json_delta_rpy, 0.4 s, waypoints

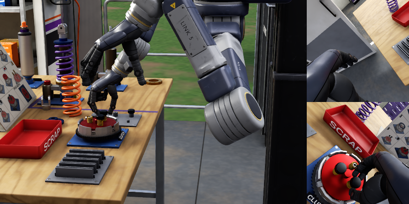R 462 -137 88, 0 -1 -100, 98 21 -1, 23, tips 15 27 124, 23 66 125, 6 66 125, -10 40 65, -22 39 59. L 304 369 328, 0 0 -100, -100 0 0, 96, tips 15 12 123, 21 -106 124, 4 -106 125, -13 -107 122, -28 -104 102. Base. Camera 61 1433 603, 14 -95 -29, -99 -15 -1

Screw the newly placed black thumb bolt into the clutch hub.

{"right": {"position": {"x": 2.2, "y": 0.5, "z": 0.8}, "rotation": {"roll": 0.7, "pitch": -0.3, "yaw": -14.8}, "grip": 0.06, "thumb": {"thumb_x": 2.1, "thumb_y": 16.0, "thumb_z": -5.0}, "index": {"index_x": -0.9, "index_y": -8.1, "index_z": -2.8}, "middle": {"middle_x": 0.0, "middle_y": -7.2, "middle_z": -2.8}, "ring": {"ring_x": 0.0, "ring_y": -0.1, "ring_z": -1.8}, "little": {"little_x": 1.0, "little_y": 0.8, "little_z": -1.6}}, "left": {"position": {"x": 0.6, "y": 1.0, "z": -0.2}}, "base": {"forward": 0.0, "left": 0.3, "turn_left": 0.0}}
